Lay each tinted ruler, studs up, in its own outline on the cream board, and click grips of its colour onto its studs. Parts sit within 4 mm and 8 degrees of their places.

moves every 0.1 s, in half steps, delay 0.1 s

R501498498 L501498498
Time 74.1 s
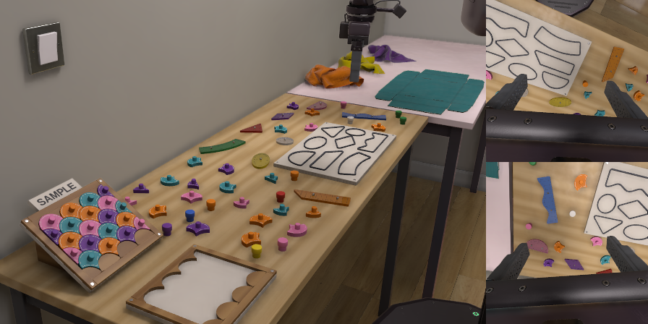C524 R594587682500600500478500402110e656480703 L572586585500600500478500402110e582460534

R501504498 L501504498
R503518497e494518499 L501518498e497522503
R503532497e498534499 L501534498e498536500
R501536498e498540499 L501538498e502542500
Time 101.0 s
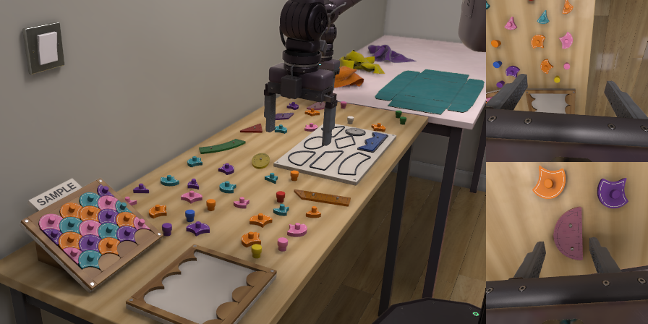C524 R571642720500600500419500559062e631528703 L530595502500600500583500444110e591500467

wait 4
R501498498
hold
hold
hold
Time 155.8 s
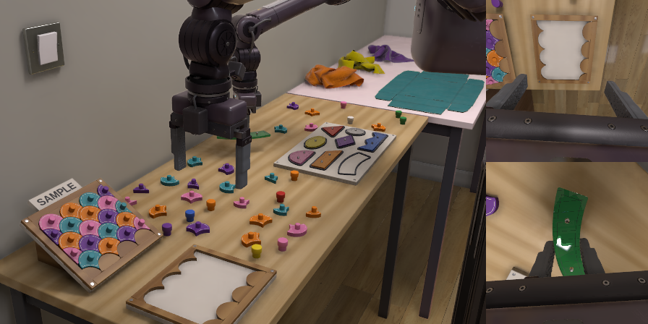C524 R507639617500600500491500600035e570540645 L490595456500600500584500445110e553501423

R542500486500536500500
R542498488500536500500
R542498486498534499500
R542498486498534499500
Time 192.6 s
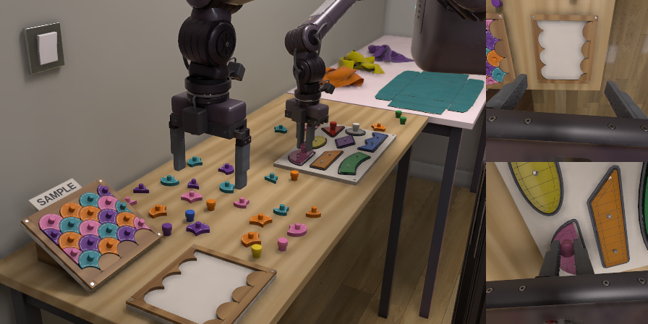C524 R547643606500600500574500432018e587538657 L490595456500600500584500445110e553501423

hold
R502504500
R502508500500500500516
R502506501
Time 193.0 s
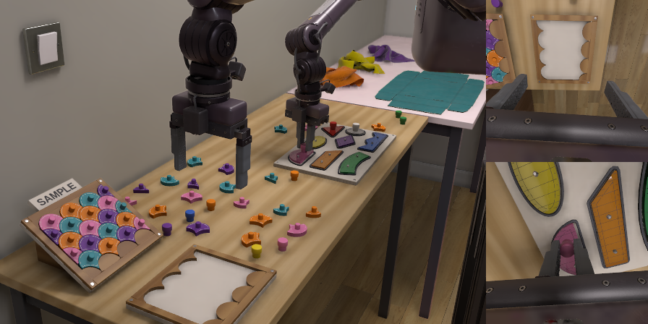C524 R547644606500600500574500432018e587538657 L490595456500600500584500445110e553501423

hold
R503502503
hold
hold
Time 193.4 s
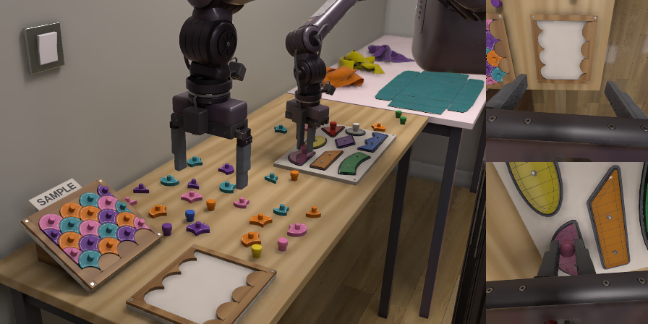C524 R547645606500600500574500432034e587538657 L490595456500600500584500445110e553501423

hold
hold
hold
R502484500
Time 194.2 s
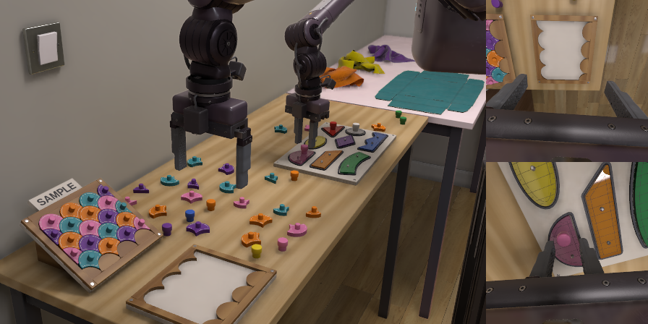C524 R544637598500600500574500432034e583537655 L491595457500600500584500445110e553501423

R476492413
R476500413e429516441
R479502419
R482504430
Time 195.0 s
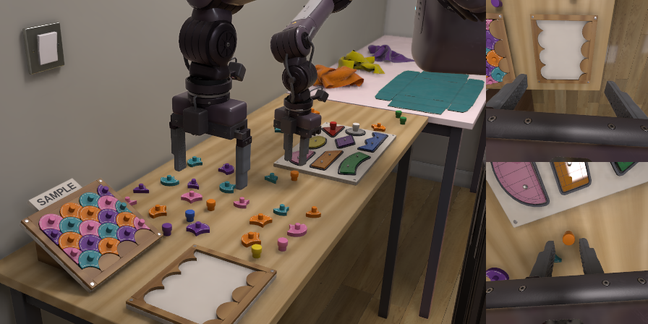C524 R537640572500600501574500432034e563544636 L490595456500600500584500445110e553501423

R502502500
hold
hold
R504514501
R504528501
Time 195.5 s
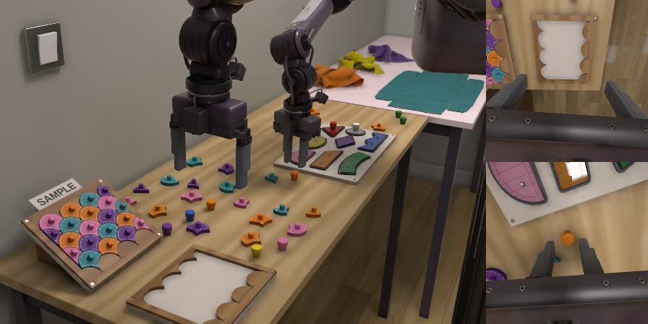C524 R537641572500600501574500432034e563545635 L490595456500600500584500445110e553501423

R504532501
R500528502
R502520501
R502512501
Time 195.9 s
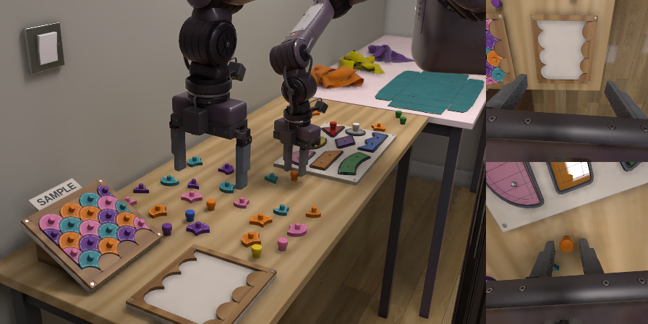C524 R537647572500600501574500432034e564548634 L490595456500600500584500445110e553501423

R502506501
hold
hold
R502498501500500500466
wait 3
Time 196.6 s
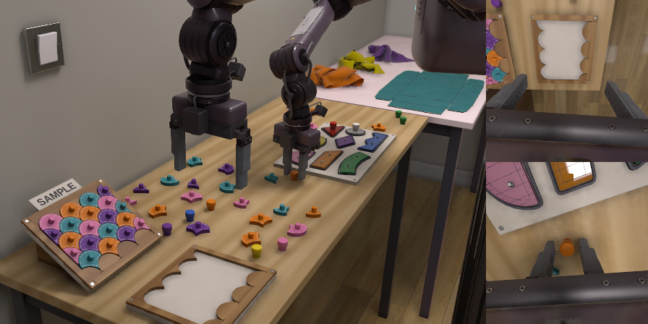C524 R537648572500600501574500432034e564548634 L490595456500600500584500445110e553501423

hold
hold
hold
hold
R502482501
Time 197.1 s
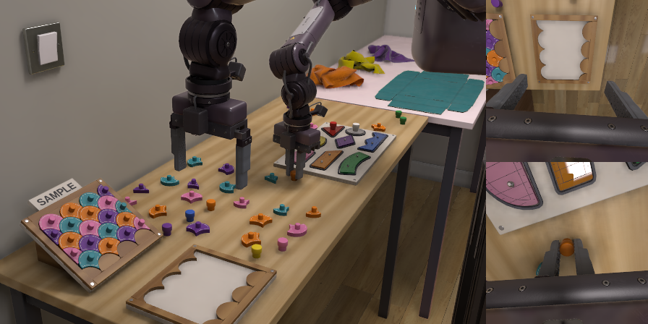C524 R537648572500600501574500432019e564548634 L490595456500600500584500445110e553501423

R505462505
R517446519e506466527
R534440539
R553456560
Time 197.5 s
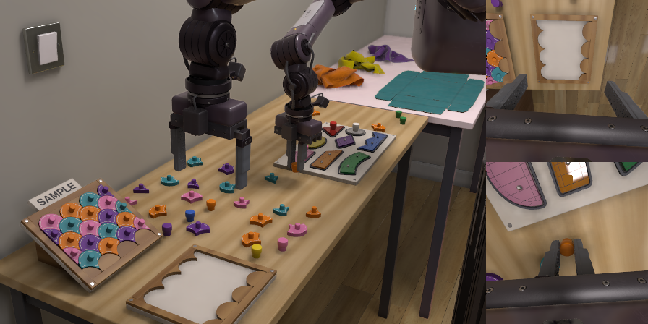C524 R539639575500600501574501432019e566542640 L490595456500600500584500445110e553501423

R569478574
R572492580
R570500578
R561502568500500500500
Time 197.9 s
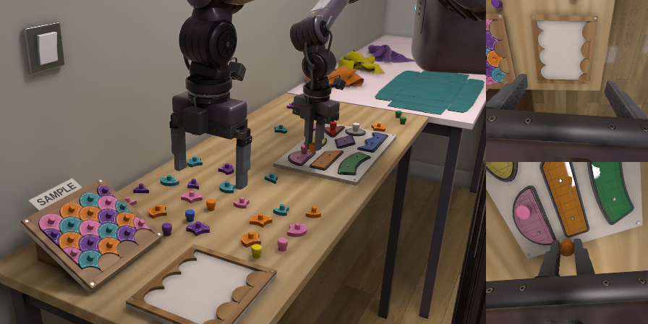C524 R553635591500600500574500432019e584538655 L491595457500600500584500445110e553501423

R550504554
R533506537
R522506524
R511504512
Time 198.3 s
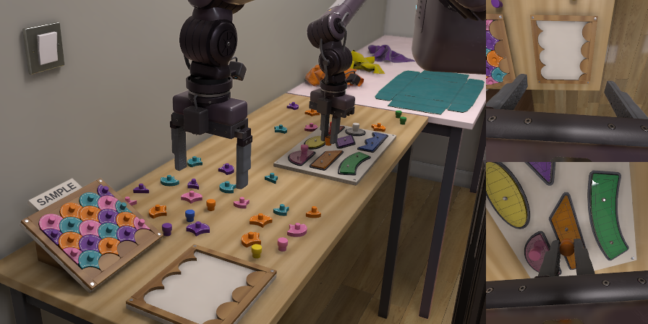C524 R563636602500600500574500432019e596536661 L491595456500600500584500445110e553501423

hold
hold
hold
R502514500
R502528500e488508494
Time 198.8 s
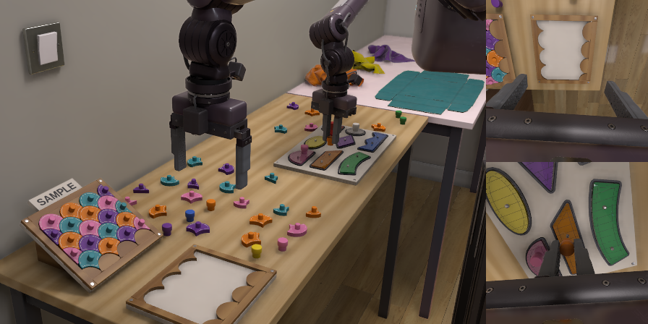C524 R563637603500600500574500432019e596536661 L490595456500600500584500445110e553501423

R502530500e488508494
R500522500e493508496
R502518501e498508499
R502514500e498508499
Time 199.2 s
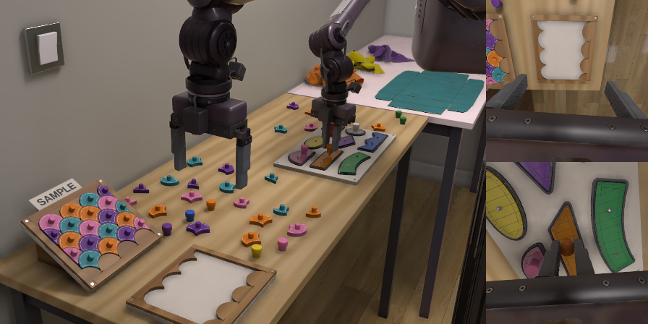C524 R563643602500600500574500432019e595538660 L490595456500600500584500445110e553501423

R502516500e493506497
R502522500
R502528501
R502532501
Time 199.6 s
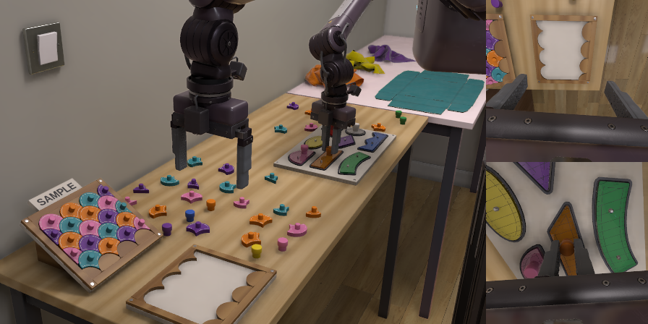C524 R563644602500600501574501432019e594538660 L491595456500600500584500445110e552501424

hold
hold
R504516501
R504502501
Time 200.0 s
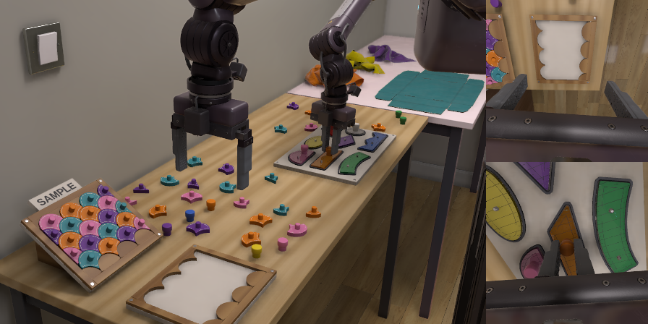C524 R563644602500600501574501432019e594538660 L491595456500600500584500445110e552501424

R504496501
R504494501
R504492499
hold
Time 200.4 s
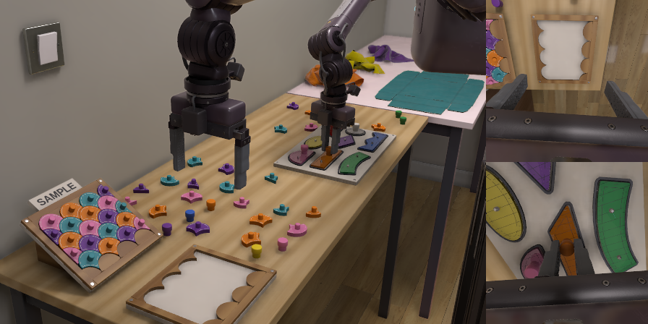C524 R563644603500600500574500432019e595538660 L490595457500600500584500445110e553501423

hold
hold
R500506502
R502508501500500500515
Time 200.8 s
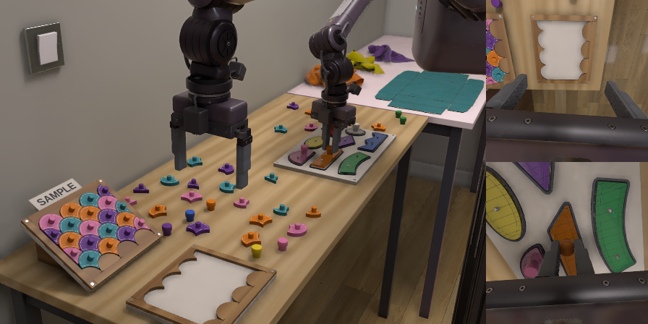C524 R563643602500600500574500432019e594538660 L490595456500600500584500445110e553501423

R504506499
R502502500
hold
hold
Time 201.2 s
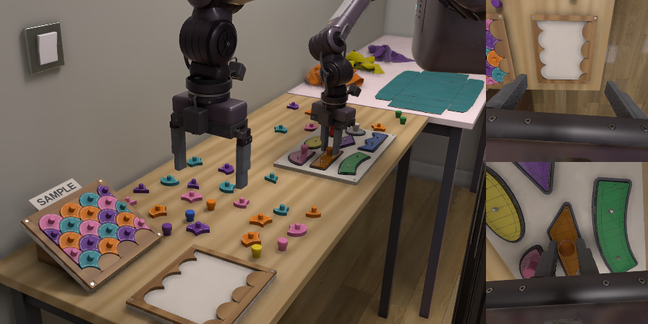C524 R563644602500600501574500432034e594539660 L491595456500600500584500445110e553501423

hold
hold
hold
R504482501
R508464506
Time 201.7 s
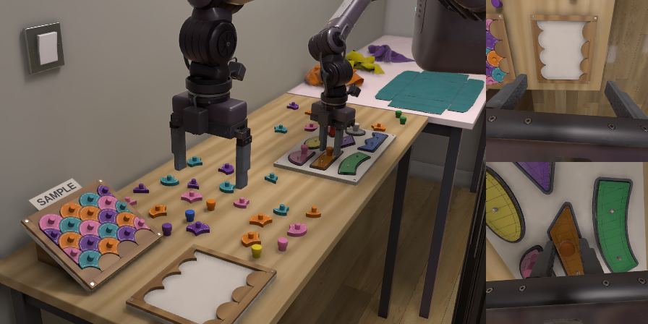C524 R563643602500600500574500432034e595538660 L490595456500600500584500445110e553501423

R526462531500506500500
R547472561500514500500
R561484578498518500500
R569494585498518500500
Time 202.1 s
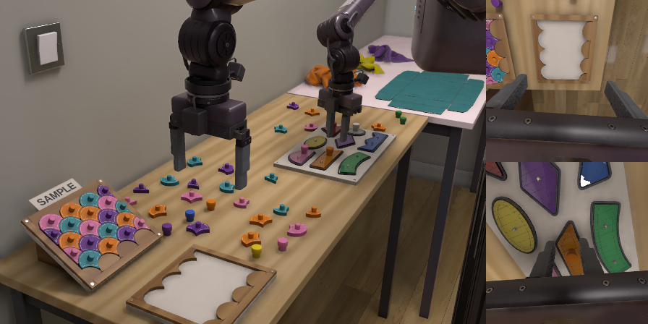C524 R574636616500600500566500425034e612531666 L490595456500600500584500445110e553501423

R569500586500518500500
R567500587500518500500
R566500587500518500500
R565500585502518500500
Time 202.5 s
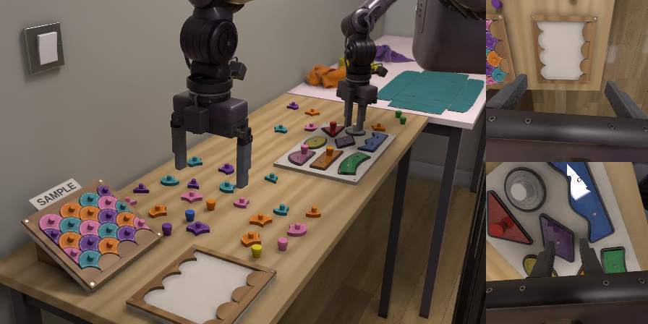C524 R587636633500600500556500417034e637521664 L491595457500600500584500445110e552501423

R567500585502520500500e584466472
R567498585500520502500
R567498585500518502500
R569500586500518500500
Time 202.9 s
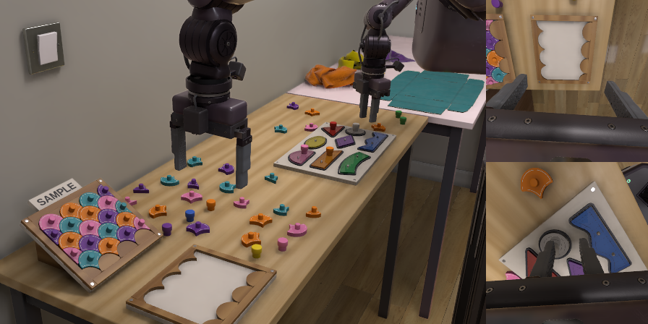C524 R601636652499600500544500410034e654513658 L491595457500600500584500445110e552501423

R567500585500518500500
R567500585500518500500e526488482
R565500585500518500500e523494484
R567500583500520500500e512496491
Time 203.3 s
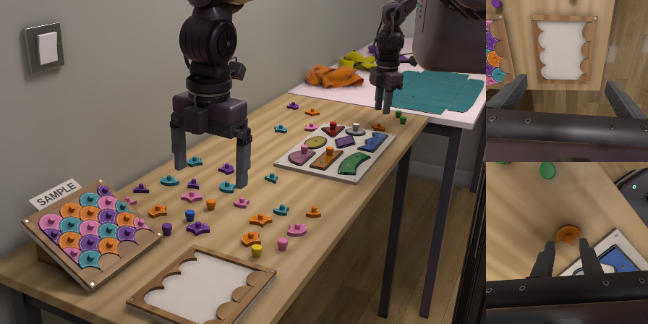C524 R616637671499600500531500405034e661510653 L490595457500600500584500445110e552501424

R567500583500520500500e509500494
R564502582502518500500
R556506571502516500500
R546508555500512500500
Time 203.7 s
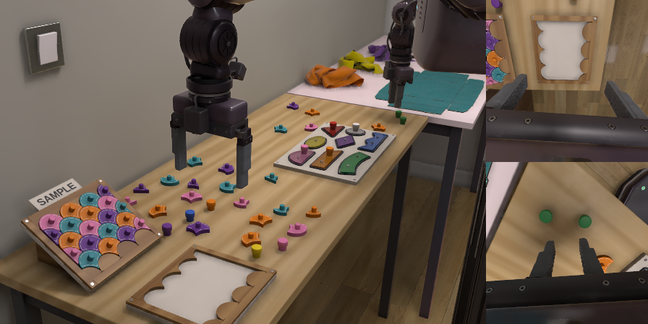C524 R630637689500600500517500401034e662510653 L491595457500600500584500445110e552501424

R531510538500508500500
R517512521
R508508508502502500500
hold
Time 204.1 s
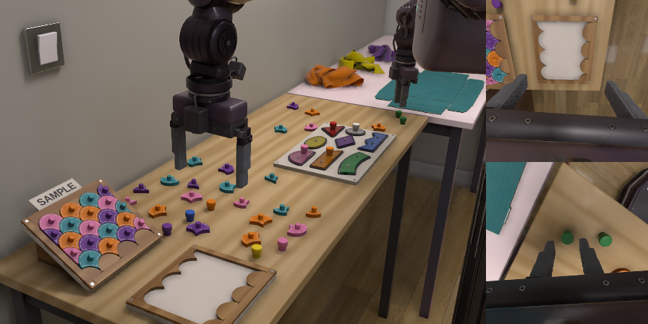C524 R634640695499600500513500401034e659511655 L491595457500600500584500445110e552501424

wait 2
R501498498
hold
R501498496
R501498494
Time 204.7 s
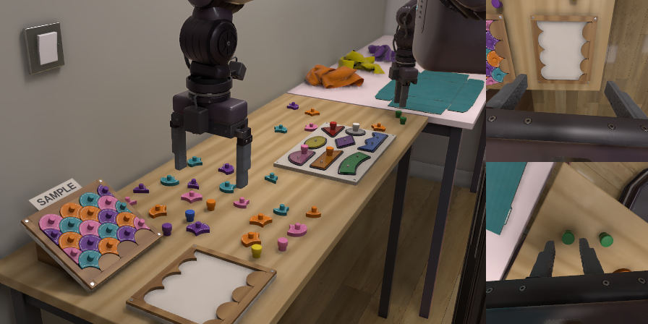C524 R634640695500600500513500401034e660511654 L491595457500600500584500445110e552501424

hold
hold
hold
R502514500
